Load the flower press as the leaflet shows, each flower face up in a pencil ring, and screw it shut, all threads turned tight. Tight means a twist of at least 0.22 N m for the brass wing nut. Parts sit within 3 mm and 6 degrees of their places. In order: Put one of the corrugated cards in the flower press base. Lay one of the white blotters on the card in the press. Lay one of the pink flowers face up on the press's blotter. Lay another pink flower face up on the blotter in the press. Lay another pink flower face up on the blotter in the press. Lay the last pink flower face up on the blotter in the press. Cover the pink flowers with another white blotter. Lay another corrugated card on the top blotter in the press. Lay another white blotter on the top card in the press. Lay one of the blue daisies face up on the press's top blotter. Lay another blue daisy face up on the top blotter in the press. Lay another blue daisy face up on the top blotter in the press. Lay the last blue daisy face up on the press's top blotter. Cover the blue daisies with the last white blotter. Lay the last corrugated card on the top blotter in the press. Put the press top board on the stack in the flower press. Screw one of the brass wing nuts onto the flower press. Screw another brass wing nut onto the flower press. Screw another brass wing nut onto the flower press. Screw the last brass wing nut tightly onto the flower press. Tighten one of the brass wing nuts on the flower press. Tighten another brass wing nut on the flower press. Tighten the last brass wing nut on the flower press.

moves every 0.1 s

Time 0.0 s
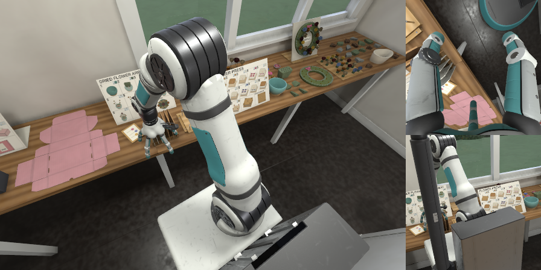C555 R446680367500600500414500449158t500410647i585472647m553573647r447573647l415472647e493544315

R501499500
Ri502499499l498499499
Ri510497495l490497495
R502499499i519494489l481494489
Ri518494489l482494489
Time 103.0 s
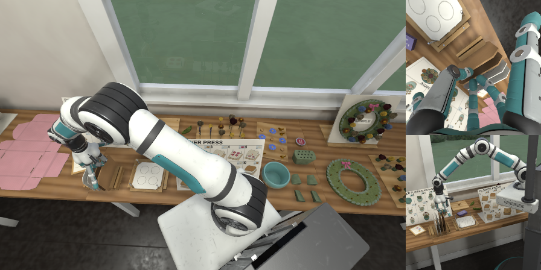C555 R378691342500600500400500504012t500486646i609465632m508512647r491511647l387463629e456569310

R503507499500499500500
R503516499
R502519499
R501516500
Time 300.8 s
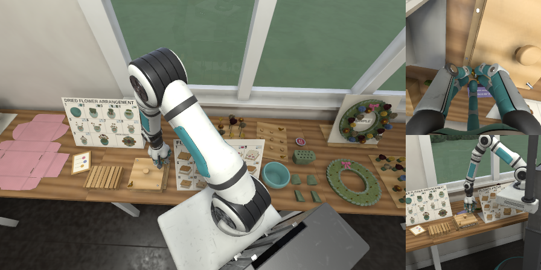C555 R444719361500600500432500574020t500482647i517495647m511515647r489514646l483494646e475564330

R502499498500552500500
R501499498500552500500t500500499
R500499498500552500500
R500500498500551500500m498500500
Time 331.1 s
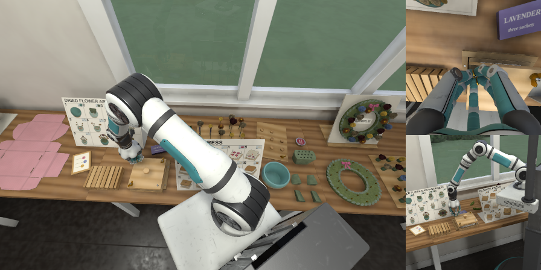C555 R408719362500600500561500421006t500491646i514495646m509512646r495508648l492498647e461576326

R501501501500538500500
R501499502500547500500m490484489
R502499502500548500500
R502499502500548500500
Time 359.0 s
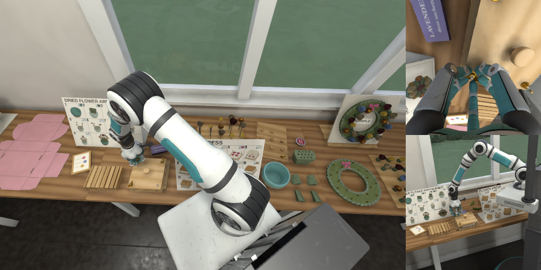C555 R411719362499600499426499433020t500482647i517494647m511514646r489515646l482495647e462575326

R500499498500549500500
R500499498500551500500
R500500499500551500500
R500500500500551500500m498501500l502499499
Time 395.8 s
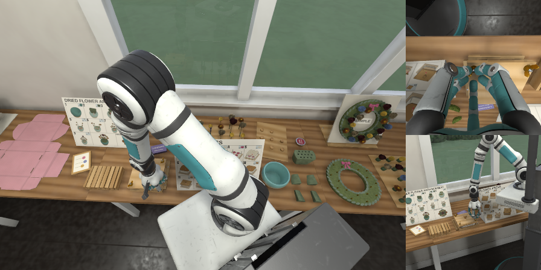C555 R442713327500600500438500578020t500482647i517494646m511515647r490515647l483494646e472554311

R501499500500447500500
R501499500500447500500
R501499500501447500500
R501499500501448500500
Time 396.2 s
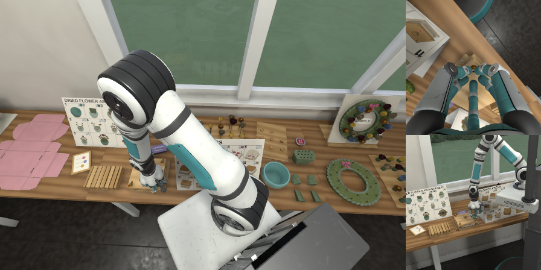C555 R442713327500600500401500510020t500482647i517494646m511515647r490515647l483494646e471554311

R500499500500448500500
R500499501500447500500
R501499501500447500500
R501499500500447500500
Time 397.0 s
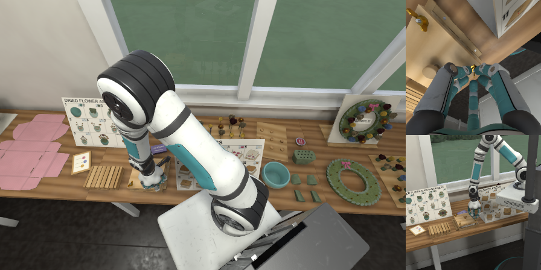C555 R442713328500600500491500400020t500482647i517494646m511515647r490515647l483494646e471554311

R501499501500448500500
R501501500500452500500
R501504500500464500500
R501507500500477500500
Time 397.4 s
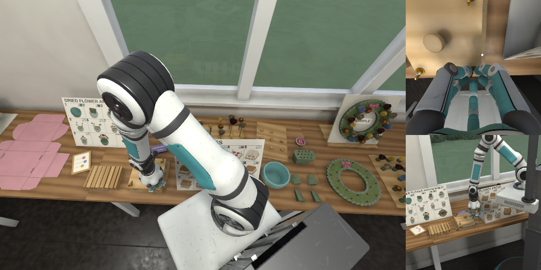C555 R441714328500600500552500414020t500482647i517494646m511515647r490515647l483494646e471555311

R502512500500486500500
R502513500500500500500
R502507500500524501500
R503501500500544501500
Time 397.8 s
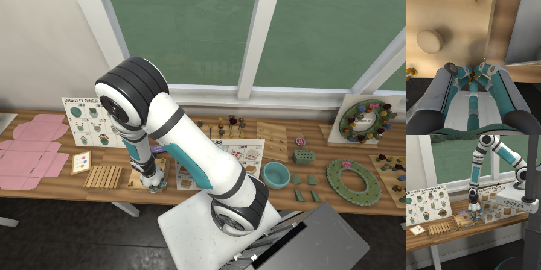C555 R442719328500600500553500415020t500482647i517493646m511515647r490515647l483494646e468559313

R503499500500552500500
R503499500500552500500i501503500
R503499499500552500500i501503501r500499499
R503499499500553500500i501504501
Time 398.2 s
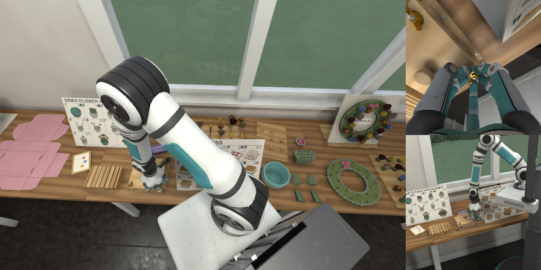C555 R442719328500600500478500402020t500482647i517493646m511515647r490515647l483494646e468558313

R503500499500553500500
R503500498500552500500
R502499498500552500500i501503500
R502499498500552501500
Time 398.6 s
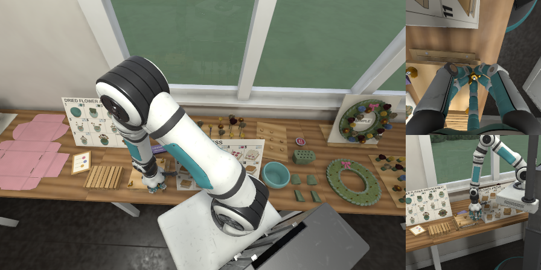C555 R443719328500600500416500446020t500482647i517494647m511515647r489515647l483494646e468558313

R502499498500553501500
R501499498500553500500i501503499r500498499
R501500498500552500500
R501500498500552500500
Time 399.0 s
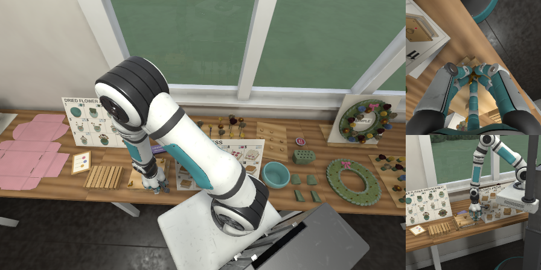C555 R443719327500600500402500522020t500482647i517495647m511515647r490515646l483494646e468558313

R500499498500553501500i501503500r499498500
R500499499500553501500
R500499499500552500500r499498500
R500499499500552500500
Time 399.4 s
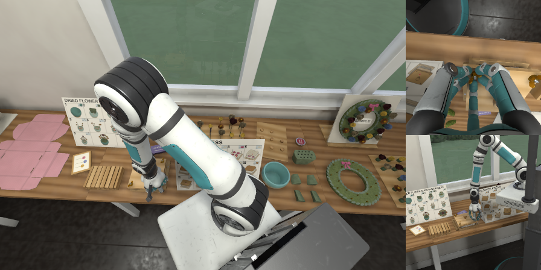C555 R443719326500600500447500585020t500482647i518495647m511515647r489515647l483494646e468558313

R499499499500552501500
R499499500500553501500i499502499
R500499500500553500500
R500500500500552500500r500499500
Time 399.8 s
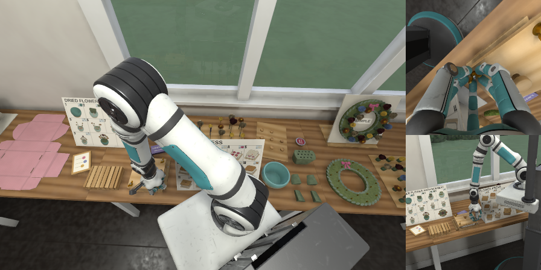C555 R442719326500600500522499597020t500482647i518495647m511515647r489514647l483494646e467558312

R500500500500552501500
R500499501500553501500i498502499r501500500
R501499501500553500500
R501499501500552500500
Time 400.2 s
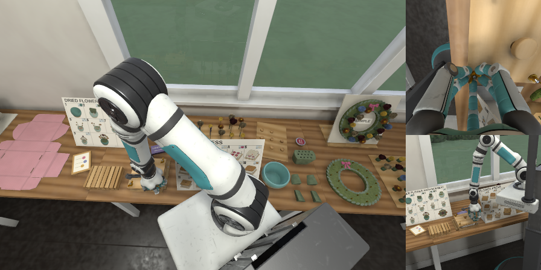C555 R441719327500600500585500553020t500482647i518494647m511515647r489514647l483494646e467559312

R501499502500552501500
R501499502500552501500r500501500
R502499501500550500500
R502499500500533500500i498503500
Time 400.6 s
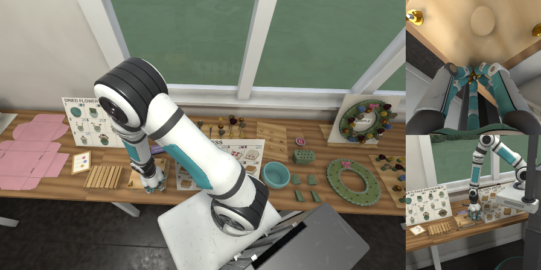C555 R441719327500600500599500488020t500482647i517494647m511515647r490514647l483494646e467559313

R502499500500513500500
hold
hold
R501489499500491500500
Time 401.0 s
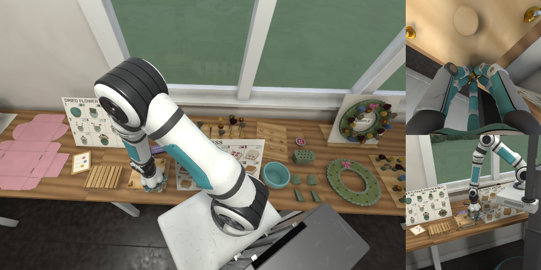C555 R441719327500600500595500468020t500482647i517494647m511515647r489515647l483494646e468559313

R501481499500481500500i499504498
R502485499500470500500
R503494500500460500500i501499500
R503499500500455500500i501497501
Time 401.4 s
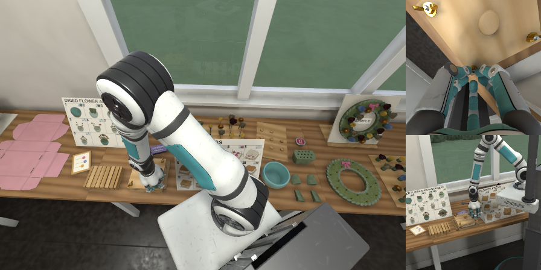C555 R441714327500600500599500510020t500482647i516497646m511515647r490515647l483494646e471555311

R503499500500454500500i501497501
R503499499500454500500
R503499499500454500500
R503499499500454500500
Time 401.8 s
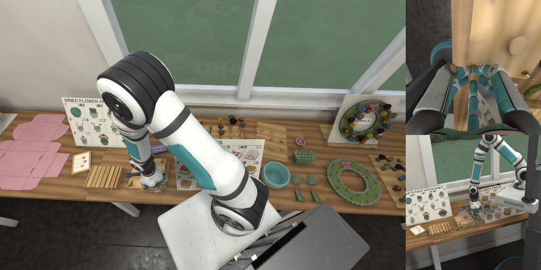C555 R442714327500600500570500571020t500482647i516495646m511515647r490515647l483494646e471554311

R503499500500454500500
R503499500500454500500
R503499499500456500500
R502502499500466500500
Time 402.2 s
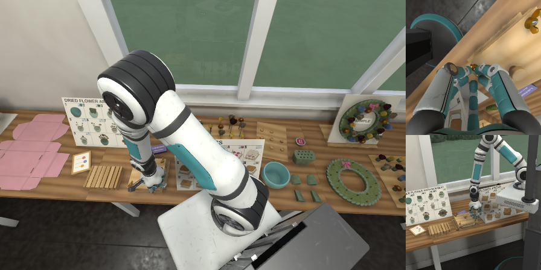C555 R443714327500600500509500600020t500482647i517495646m511515647r490515647l483494646e472554311

R502506499500478500500
R501511500500489500500
R501513500500500500500
R501509499500522500500
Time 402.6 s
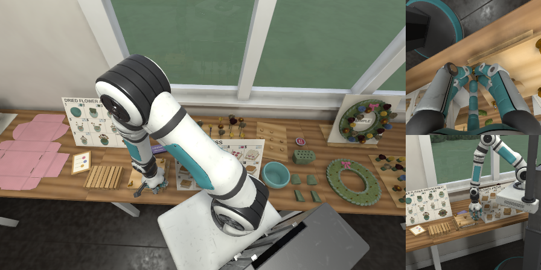C555 R443718327500600500490500600020t500482647i517495647m511515647r490515647l483494646e468558313

R501503498500542500500
R500499498500551501500
R500499498500553501500
R500500499500553500500m499500499
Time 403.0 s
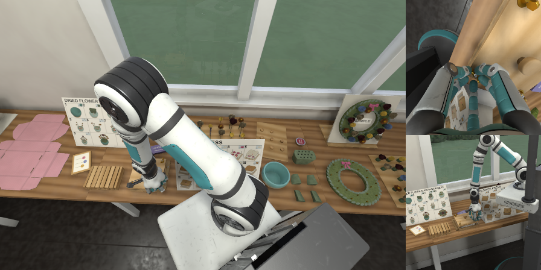C555 R443719326500600500556500583021t500482647i517494647m512515647r490515647l483494646e468558313

R499500499500553500500m498500499
R499499499500553500500
R500499500500549500500
R501499500500530501500m498500500
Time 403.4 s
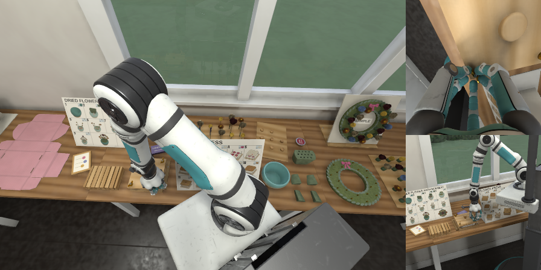C555 R442719326500600500596500528021t500482647i517494647m511515647r490515647l483494646e467559312

R501499500500511501500
R501499500500502500500
hold
hold
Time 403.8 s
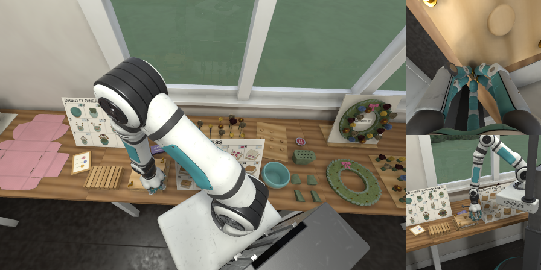C555 R442719326500600500599500510020t500482647i517494647m511515647r490515647l483494646e467559312

R502486500
R502475500500496500500t500501500
R501479500500481500500m499499499
R500490499500465500500m500499500
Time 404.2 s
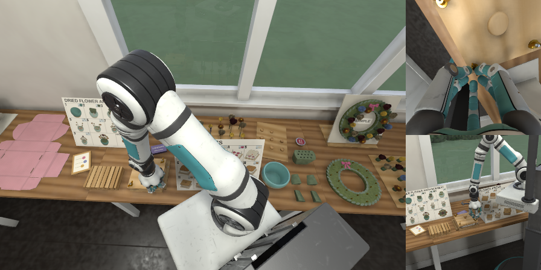C555 R442712326500600500597500522020t500482647i517494647m510515647r490515647l483494646e472553310

R499496499500455500500m501500500
R499498500500451500500
R499499500500449500500
R499500500500448500500
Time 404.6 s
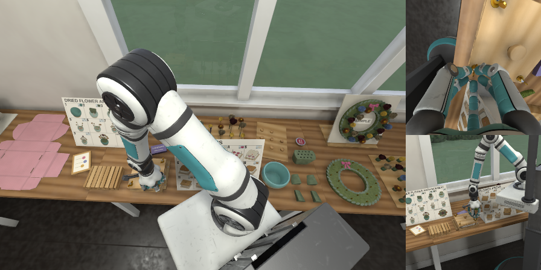C555 R441711326500600500559500581020t500483647i517494647m510515647r490515647l483494646e472553309

R499499500500448500500
R499499500500449500500
R499499500500449500500
R499499500500449500500
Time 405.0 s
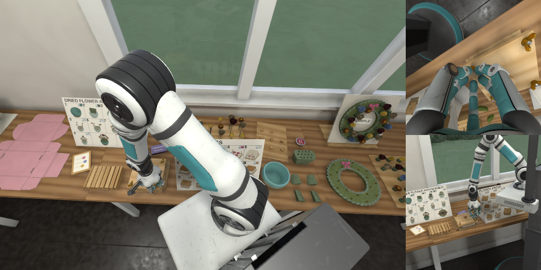C555 R440711326500600500486500599020t500483647i517494647m511515647r490515647l483494646e472553309

R499499500500449500500
R500499499500449500500
R500500499500448500500
R499499500500448500500
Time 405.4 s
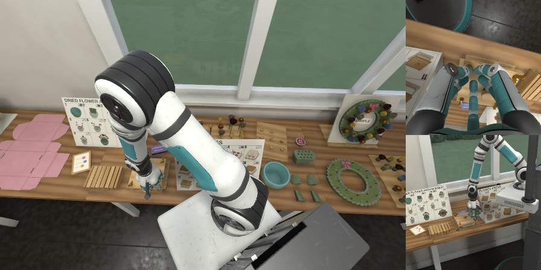C555 R439711326500600500427500568020t500483647i517494647m511515647r490515647l483494646e472553309

R499499500500449500500
R500499500500449500500
R500499500500449500500
R499499500500449500500
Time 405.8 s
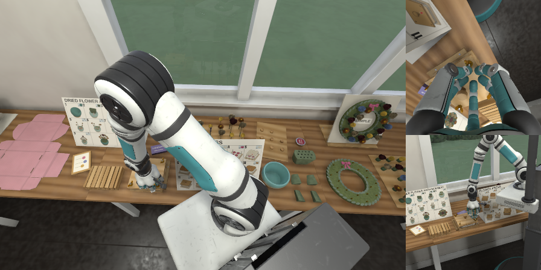C555 R438711326500600500401500489020t500483647i517494647m511515647r490515647l483494646e471554309

R499500499500452500500
R500500499500458500500
R500501500500467500500
R500502500500477500500
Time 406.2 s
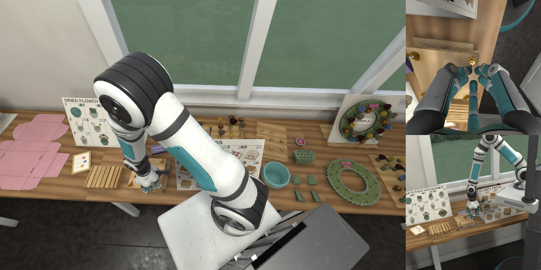C555 R438712326500600500426500432020t500483647i517494647m511515647r490515647l483494646e471554309

R501501500500488500500
hold
hold
hold
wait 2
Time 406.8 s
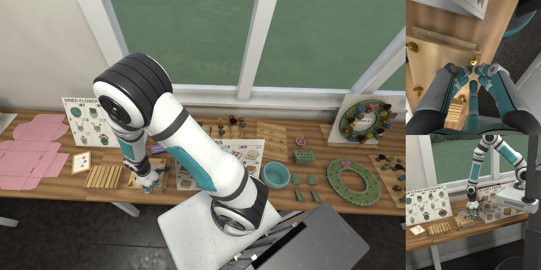C555 R438712326500600500434500425020t500483647i517494647m511515647r490515647l483494646e470554309

hold
R508501499
R514504499500500501500
R511508499
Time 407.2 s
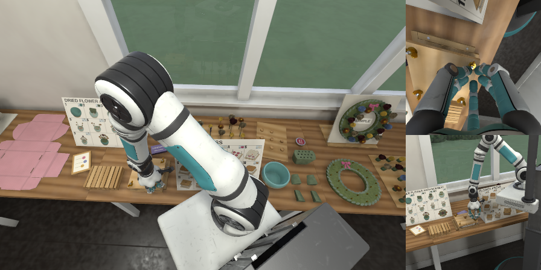C555 R441714326500600500434500425020t500483647i517494647m511515647r490515647l483494646e471554310

R507511499
R503512500
R502512500t500502500i498501500m499499500r501498500l501501500
R501507500t500505500i495502500m497496500r503496500l504502500
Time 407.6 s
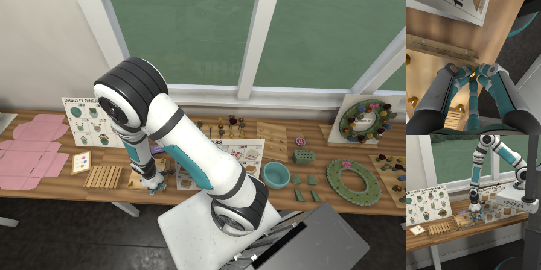C555 R442719326500600500434500425018t500483647i516495647m510514647r490514647l483495646e468558312

R501503499t500505500r503496500
R501500499t500500499i495502500m497496500r503495500l505501500
Rt500499499i495502500m497495500r503495500l500500499
Ri494501500m497496500r503495500
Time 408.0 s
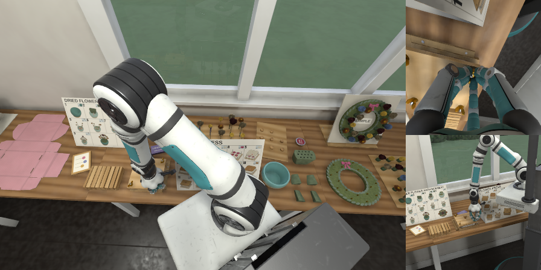C555 R441719326500600500434500425012t500483647i511497648m507510648r493510648l485495647e467559312

R501500499500503500500i493502500m496495499r504494499l499500499
R501499500500520500500i493502501m495493501r505493501
R500499500500539500500t500504498i492503495m493491499r507491498l505502498
R499500501500548500500t500513494i481507486m489485487r512484486l516505491
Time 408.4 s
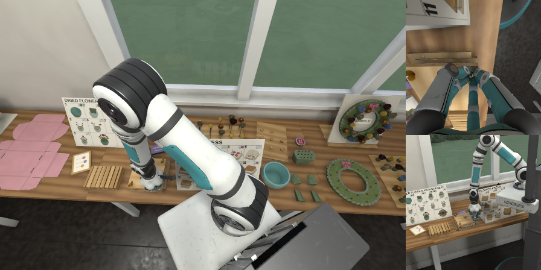C555 R441719326500600500410500456008t500483647i509496650m506507651r494507651l485495646e467559312

R499501501500550500500t500520488i472510475m482477474r517476474l525508483
R500500501500550500500t500520488m483478475
R500499501500550501500t500520488i471511476m483478477r518476475l524508483
R500499501500550501500t500520487i470511475m483477477r519475474l525508482
